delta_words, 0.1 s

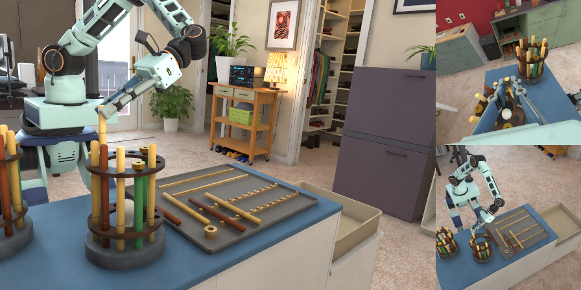R -234 113 683, -60 57 -56, -68 0 73, 15. Base. Camera 1131, 2 25 97, 100 -7 0

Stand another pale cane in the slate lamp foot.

R down 22 tipaway 0 close 15 B500500500
